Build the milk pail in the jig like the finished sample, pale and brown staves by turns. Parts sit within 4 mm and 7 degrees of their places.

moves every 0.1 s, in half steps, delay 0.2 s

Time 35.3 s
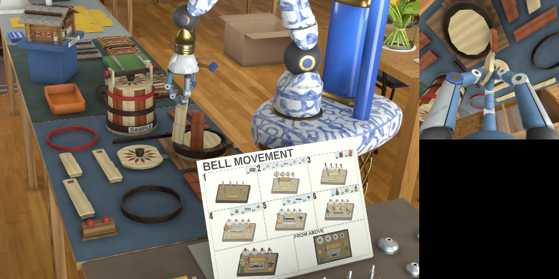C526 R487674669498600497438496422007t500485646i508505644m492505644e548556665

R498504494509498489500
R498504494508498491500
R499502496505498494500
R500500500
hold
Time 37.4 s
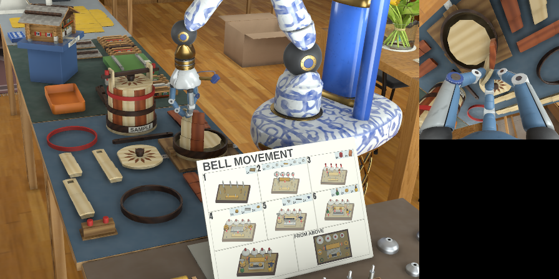C526 R491684666506600503439506421007t500485646i508505644m492505644e540559662

hold
Rt500507497i500496499m500496499
Rt500500501i499500500m500500501
Rt500499500i501500500m499500500
Rt500499499i502501500m498501500
Rt500498499i503501500m497501500
Rt500498499i504501500m496501500
Rt500494500i508503501m492504501
Rt500496500i508504501m493504501
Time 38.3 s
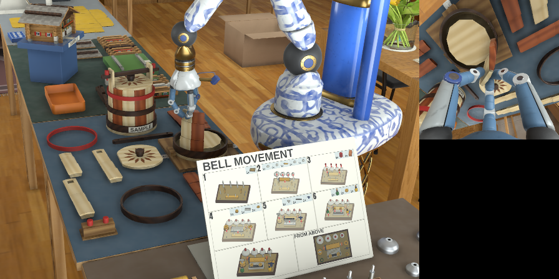C526 R491685666506600503439506421012t500482646i509507644m490507645e540559662

Ri506503502m494503502
Ri504502501m496502501
R500490500i502501501
R500472500
R500456500
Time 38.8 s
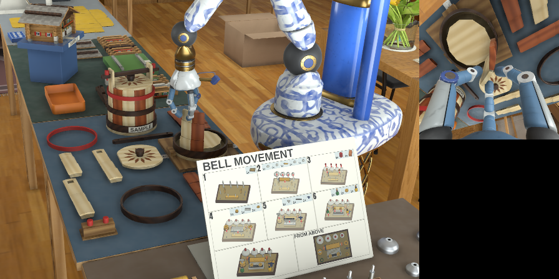C526 R491684666506600503439506421026t500478646i518511646m482511646e540559662

R502448499
R502458499
R500478500
hold
hold
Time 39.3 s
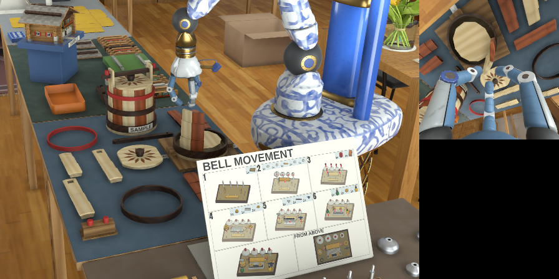C526 R492674666506600503439506421028t500478646i518511646m481511646e547556663

hold
B502496501
B509486505
B518475509
B523469512
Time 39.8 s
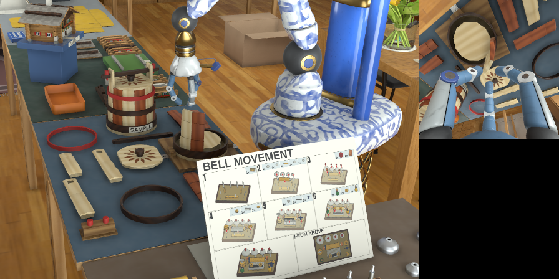C526 R491674666506600503439506421028t500478646i518511646m481511646e547556663

B520472510
B512484506
hold
hold
hold
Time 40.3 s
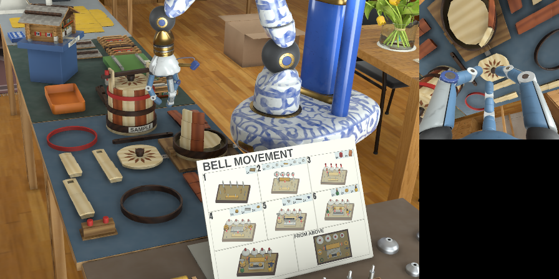C526 R476674666506600503442506419028t500478646i518511646m481511646e533556665

hold
hold
hold
R498498501500512500500t500496500i505502500m496502500
R494498500501530502500t500490500i510505500m491505500
